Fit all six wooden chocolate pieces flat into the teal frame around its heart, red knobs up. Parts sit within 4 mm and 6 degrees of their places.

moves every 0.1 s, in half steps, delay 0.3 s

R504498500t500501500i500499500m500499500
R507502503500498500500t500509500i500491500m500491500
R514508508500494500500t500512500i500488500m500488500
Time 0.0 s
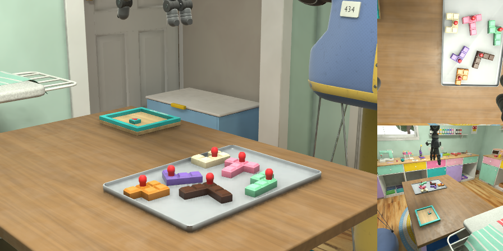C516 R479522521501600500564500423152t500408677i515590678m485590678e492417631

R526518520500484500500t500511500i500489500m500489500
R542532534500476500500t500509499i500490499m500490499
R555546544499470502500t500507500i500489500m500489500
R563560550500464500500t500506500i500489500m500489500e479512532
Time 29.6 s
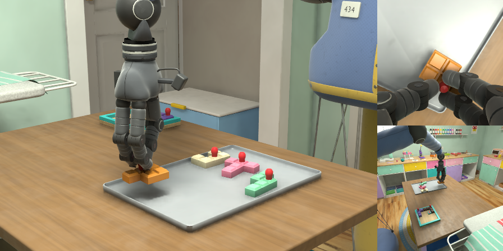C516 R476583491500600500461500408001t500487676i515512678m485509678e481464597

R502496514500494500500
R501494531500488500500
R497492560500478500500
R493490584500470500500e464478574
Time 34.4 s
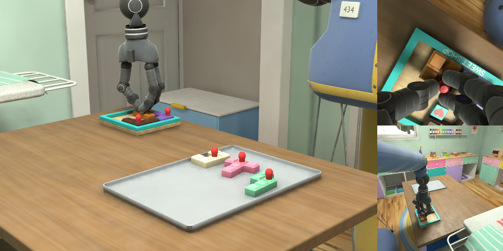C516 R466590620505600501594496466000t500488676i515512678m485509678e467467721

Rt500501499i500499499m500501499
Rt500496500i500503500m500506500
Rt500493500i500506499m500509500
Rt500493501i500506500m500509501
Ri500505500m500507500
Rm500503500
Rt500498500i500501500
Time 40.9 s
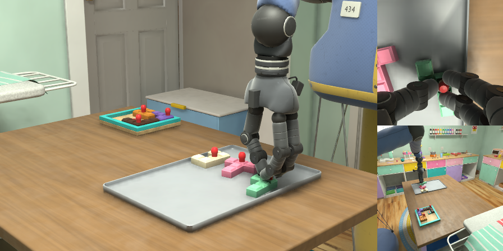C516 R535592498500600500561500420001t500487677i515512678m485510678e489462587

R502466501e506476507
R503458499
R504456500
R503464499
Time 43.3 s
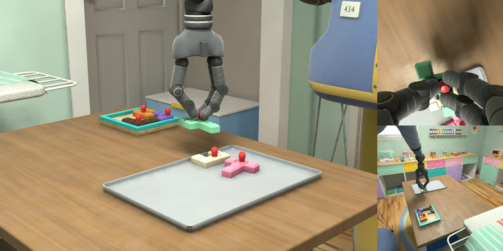C516 R501576551500600499594500533000t500489677i515512679m485510678e473438644

R439496602504430502500e495502608
R437496601504430502500e498506607
R437498601502430501500e502508606
R437496601502430501500e507510606
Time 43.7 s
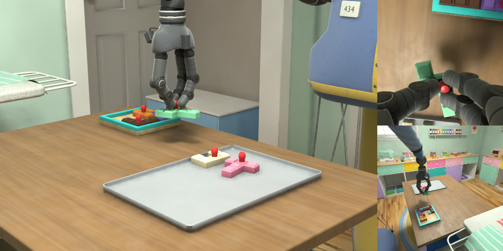C516 R488575573501600499566500575000t500489677i515512679m485510678e471436669

R437496601501430503500e510514605
R438498599501430503500e511516602
R440498598502432501500e509530601
R444500591504436502500e501554599
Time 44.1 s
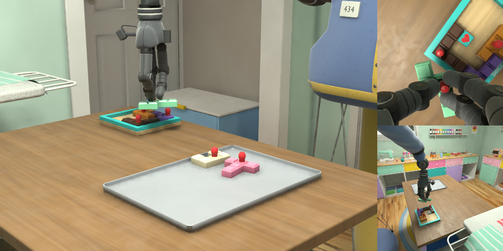C516 R474575595501600499519500598000t500489677i515512679m485510678e472438693

R455510572503450503500e491574584
R468520551501464503500e485582563
R483532528502480501500e480576535
R493536510504492502500e477564512
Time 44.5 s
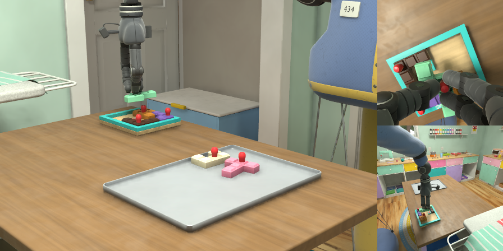C516 R461576616501600499470501595000t500489677i515512679m485510678e474445716

R499528502t500503499e481548503
R503516499m500499500e488536503
R504506500e495520506
Re498508504
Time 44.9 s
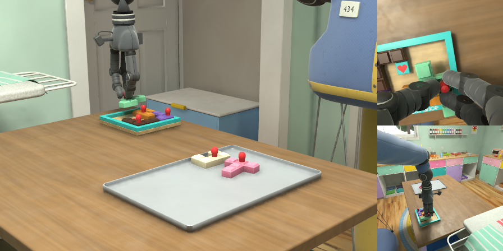C516 R456582624501600500453501588000t500489677i515512679m485510678e471460725

hold
hold
R501500498500504500500
R499502497500508500500
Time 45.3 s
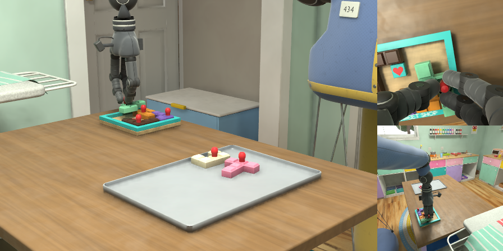C516 R456585624500600500453500588000t500489677i515512679m485511678e470464725

R501504498
R502504501
R502504501
R503504499e495522511
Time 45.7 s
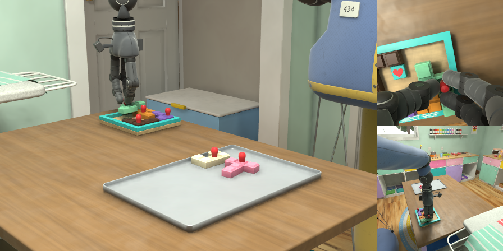C516 R456585623500600500456500590000t500489677i515512679m485511678e469464725

R503506499e493530510
R503506499e493528506
hold
R503498499
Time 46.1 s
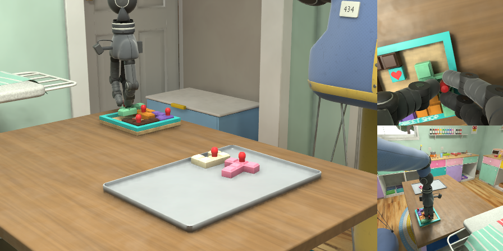C516 R456587623500600500457500590000t500489677i515512679m485511678e469466725

hold
hold
R504500502
R505504504500502500500
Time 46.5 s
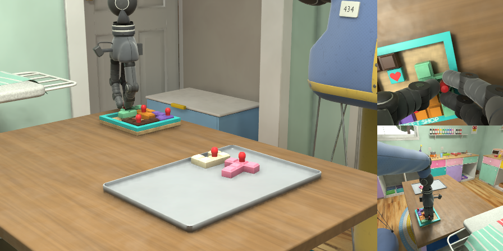C516 R456588623500600500457500590000t500489677i515512679m485511678e468469725

R503506503
R502504501
hold
hold
hold
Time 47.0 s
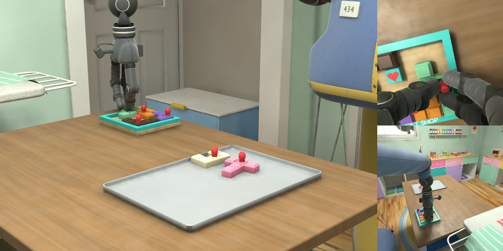C516 R456590624500600500457500590000t500488677i515512679m485511678e468470726

Rt500502499i500497499
Rt500498499i500501499m500503500
Rt500493499i500505499m500507500
Rt500492500i500506500m500508501
Rt500493500i500507500m500507500
Rt500497500i500504500m500503500
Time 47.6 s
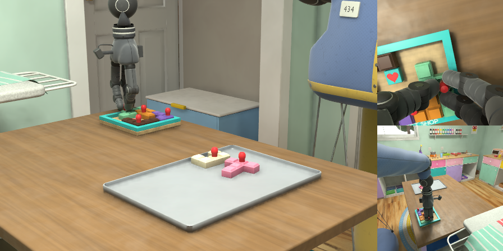C516 R456590624500600500457500590001t500488677i515512679m485510678e468470725

Ri500501500
hold
R503492499
R504484500
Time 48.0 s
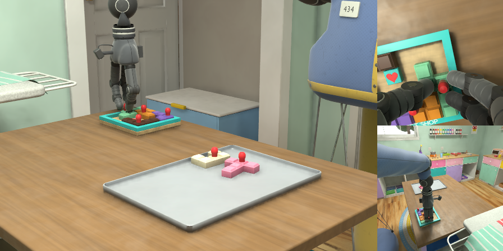C516 R456590624500600500457500590016t500480676i515519678m485518678e468470726

R505470498
R508454493
R516444479500504500500
R531446459500508500500e499466469
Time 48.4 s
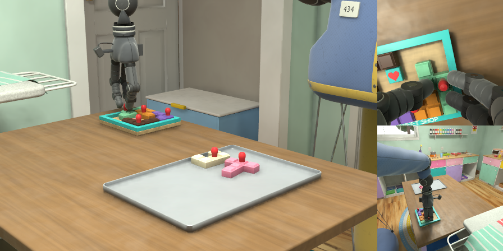C516 R456588624500600500457500590016t500480676i515518678m485518678e468470726

R547458435500510500500e492458444
R559474417500512500500e485462421
R566486407500514500500e481470406
R570494404500514500500e482474400
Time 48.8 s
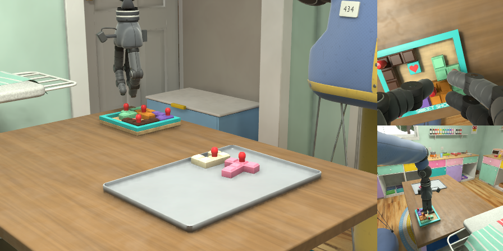C516 R460578618500600500461500592016t500480676i515518678m485518678e468464723

R571496405498514499500e487478398
R571498405498516499500e490482397
R570498402498516499500e493486394
R570498402498516499500e496490391
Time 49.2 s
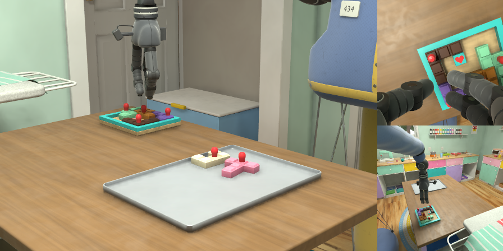C516 R474576598500600501470499595016t500480676i515518678m485518678e465456702

R570498402498516499500e498494392
R570502404498516499500e503498392
R570506402498514499500e506504389
R570510402498514499500e511506389
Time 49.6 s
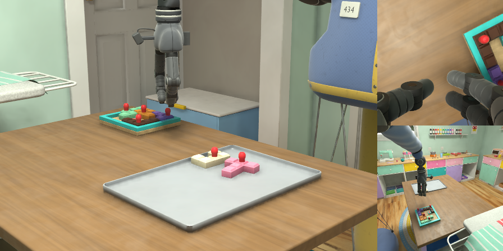C516 R488576577500600501482499598016t500480676i515518678m485518678e463451677

R570512402498516499500e515508388
R570516404498516499500e519514390
R571518405498514499500e521520391
R571516405497514501500e526522393
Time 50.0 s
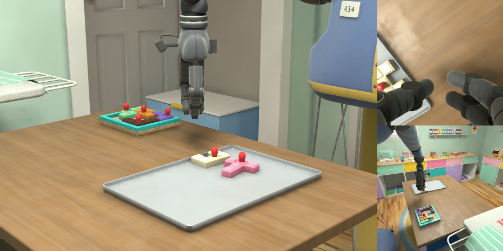C516 R503578556500600501493499600016t500480676i515518678m485518678e465450651

R565514409497514501500e529520401
R559512419498514499500e528522414
R548506436498510499500e523516434
R533504460498506499500
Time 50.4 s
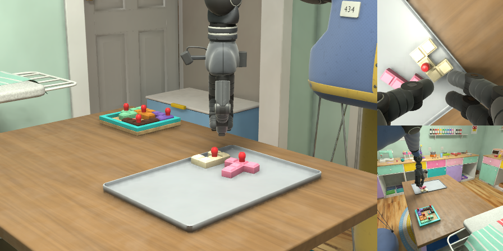C516 R517582535500600501505499600016t500480676i515518678m485518678e471452626

R516500479497504501500
R508498493
hold
R503498499
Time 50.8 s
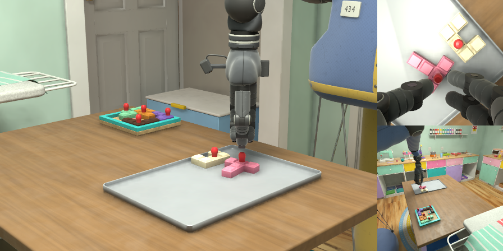C516 R525584523500600501511499599016t500480676i515518678m485518678e476455611

hold
R501502498
R499510497
R499520497
R501526498
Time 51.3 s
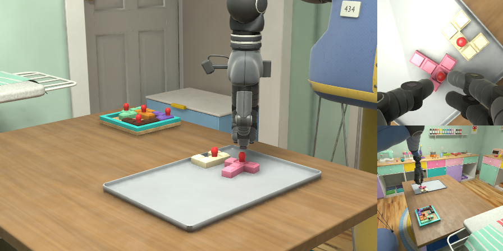C516 R526584522500600500512500599016t500480676i515518678m485518678e477455610

R500528500
R502526501
R502518501
hold
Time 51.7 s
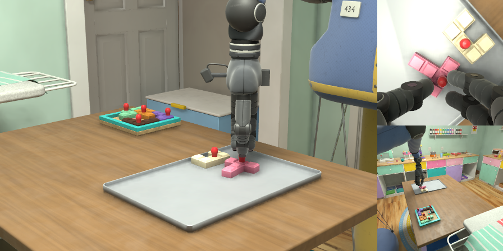C516 R525589521500600500512500599016t500480676i515518678m485518678e476458609

hold
hold
Rt500504500i500495500m500495500
hold
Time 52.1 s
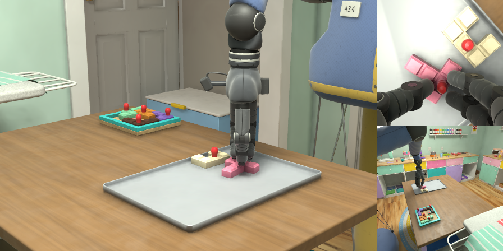C516 R525592522500600500512500599016t500480676i515518678m485518678e475461608

Rt500504500i500495500m500495500
Rt500504500i500495500m500495500
Rt500504500i500495500m500495500
Rt500504500i500495500m500495500
Rt500499500i500499500m500495500
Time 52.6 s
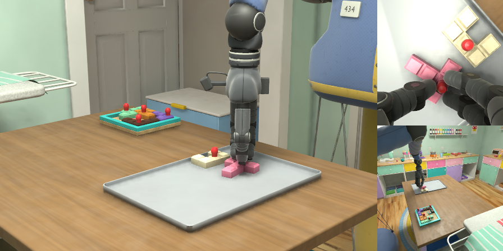C516 R525592522500600500512500599007t500484676i515514678m485514678e475461608

Rt500502499i500497499m500498499
Rt500503498i500497498
Rt500505499m500498499
R503496499t500504499i500497499m500498499
R503488499
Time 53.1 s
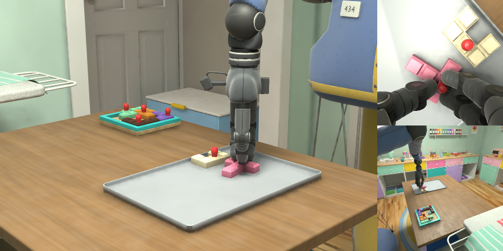C516 R525592522500600500512500599003t500485677i515511679m485510679e475461608

R503476499
R502466501
R502460501e507474510
R503456499
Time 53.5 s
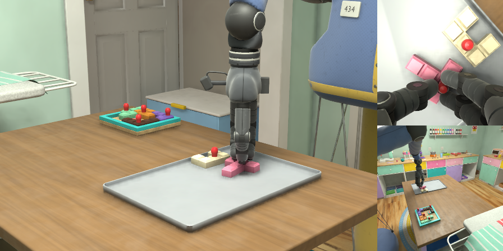C516 R525591522500600500512500599001t500486676i515510678m485510678e475460608

R504464500
hold
R503494499
hold
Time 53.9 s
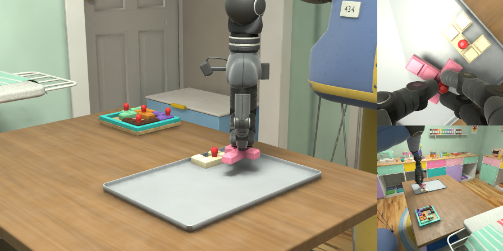C516 R525584522500600500512500599001t500486676i515510678m485510678e477455610

hold
R495496511500506500500
R486494527500514500500i500497499
R471490550500530500500
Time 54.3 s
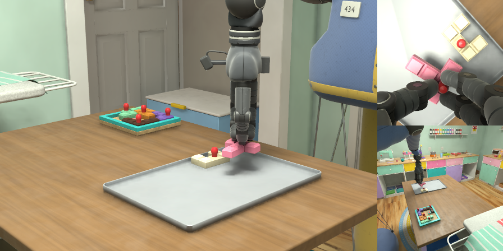C516 R525582522500600500512500599001t500486676i515510678m485510678e477454611

R456488572500544500500
R441484592500554500500e456504603
R434482602500560500500e458500617
R434480606502564501500e460506622
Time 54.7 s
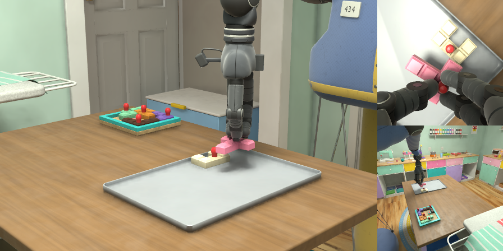C516 R521581527500600500523500597001t500486676i515510678m485510678e474454617

R434482608502564501500e466510625
R432486607502564501500e474512626
R433488606502564501500e478516626
R432494607502564501500e484518627
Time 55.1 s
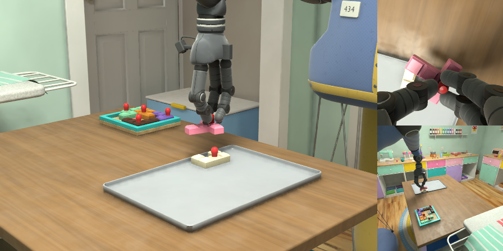C516 R508578549500600499562501578001t500486676i515510678m485510678e465455642

R433494606502564501500
R432496607504564502500
R433498606504562502500
R434500602504560502500e506528619
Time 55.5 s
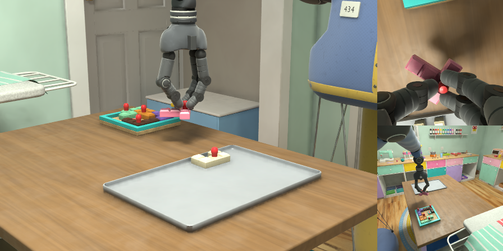C516 R493576572499600499591501541001t500486676i515510678m485510678e460457670

R439500597502558501500e513524607
R452508577502546501500e517506580
R467520553502532501500e513500550
R483530528504518502500e502510521
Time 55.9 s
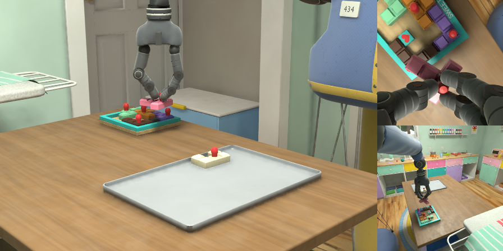C516 R478576595499600500600501496001t500486676i515510678m485510678e461464697

R492536512502508501500e496520505
R498530504501502503500
R502516501
R504506500
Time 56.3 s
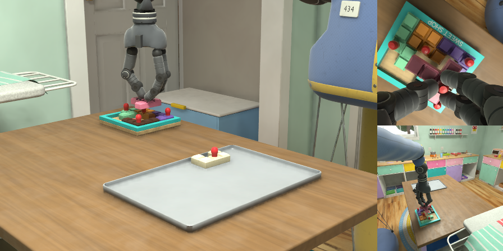C516 R471580608500600501595500470001t500486676i515510678m485510678e463465710

hold
hold
hold
R502496495
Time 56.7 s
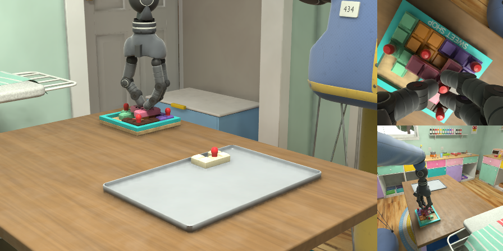C516 R470585608499600502595501469001t500486676i515510678m485510678e463467709

R503498493
hold
R503500497
R503500499
R502502501
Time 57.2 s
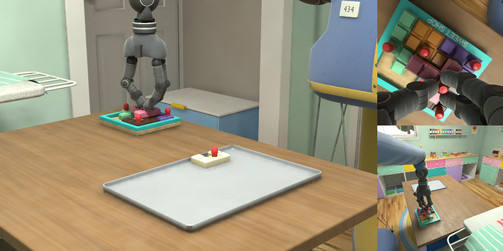C516 R470585607499600502595501469001t500486676i515510678m485510678e462467708

R502504501
R503506499
R503506499
R503506499
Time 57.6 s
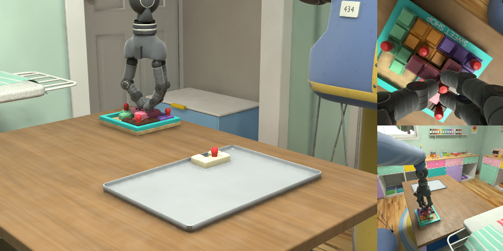C516 R470586607499600502595502469001t500486676i515510678m485510678e462467708

hold
R504500502
hold
hold
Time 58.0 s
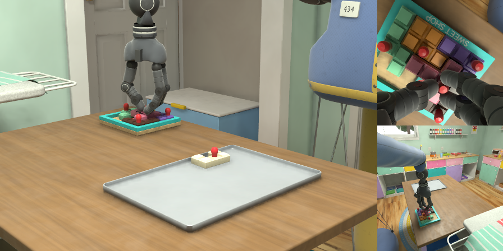C516 R470588607499600502595501469001t500486676i515510678m485510678e462468707

R503500499
R504506500
R504506500
R502504501
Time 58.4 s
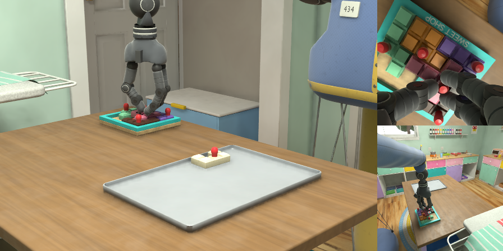C516 R470588607499600502595501469001t500486676i515510678m485510678e462469708

hold
R503498499
R503498499
hold
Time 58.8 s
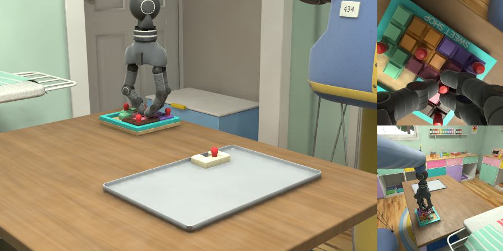C516 R470590607499600502595501469001t500486676i515509678m485510678e461469707

Rt500503499
Rt500501499i500500499m500500499
Rt500497500i500505500m500505500
Rt500494500i500509500m500508500
Rt500493500i500509500m500508500
Rt500496500i500508500m500507500
Ri500503500m500504500
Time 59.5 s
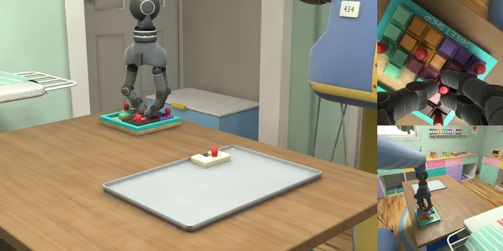C516 R470590607499600502595501469004t500485676i515511678m485512678e461470707

hold
Rm500500501
R503490499
R503478499
R506460496500498500500m500499500
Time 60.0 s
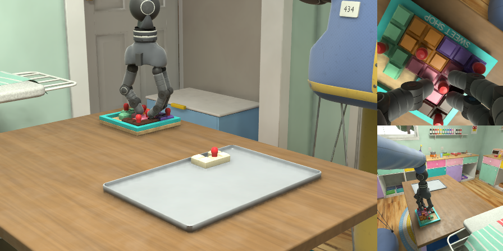C516 R470590607499600502595501469017t500480676i515519678m485519678e461470707

R510448487e508474497
R522444466500498500500e505464474
R534448443500498500500e500464447
R547466420500496500500e495468419
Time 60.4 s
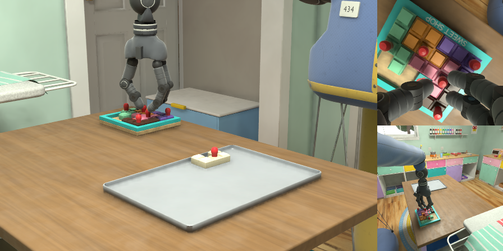C516 R471585607499600501595501470017t500480676i515519678m485519678e462468708

R554482406500494500500e492474400
R558492397500494500500e493480389
R560496396498496499500e496486388
R562500396498494499500e500492388
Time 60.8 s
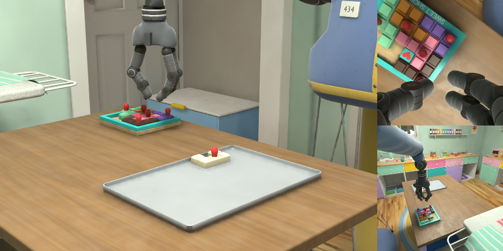C516 R478576593499600501596502472016t500480676i515519678m485519678e462459696

R561502398498494499500e504496388
R560508396498494499500e507502387
R560514396498494499500e509510388
R560520396498494499500e513514388
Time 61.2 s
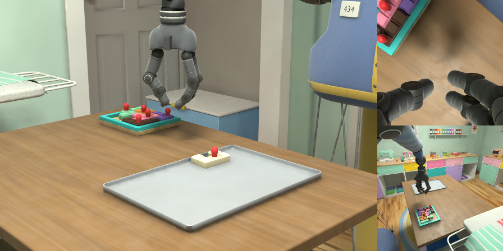C516 R490576571499600502597502476016t500480676i515519678m485519678e461455671

R559522397496496498500e517518394
R553520407496496498500e521516404
R546516422497496501500
R534510445497496501500
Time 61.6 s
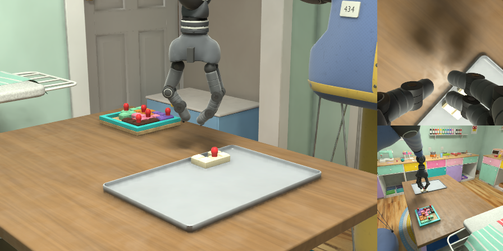C516 R502580548500600501598501480016t500480676i515519678m485519678e464455644

R522504466
R509500484
hold
hold
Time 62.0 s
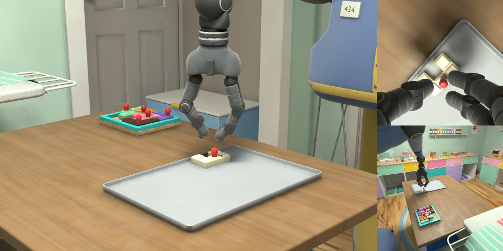C516 R511583533500600501598500483016t500480676i515519678m485519678e469457625

hold
R501506498
R499516497
R498524499
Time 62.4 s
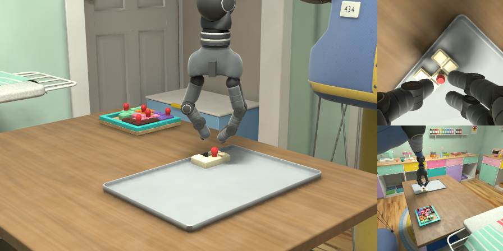C516 R511584531500600500598500483016t500480676i515519678m485519678e469458623

R500528500
R502526501
R504522502
R504512500
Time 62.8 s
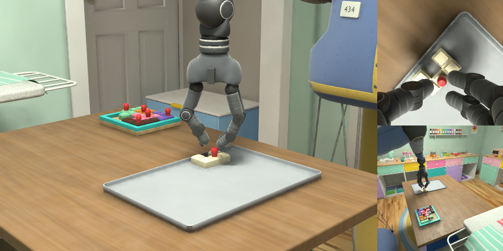C516 R511588531500600500598500483016t500480676i515519678m485519678e469460623

R503502499e500500500
hold
hold
Rt500504500i500496500m500495500
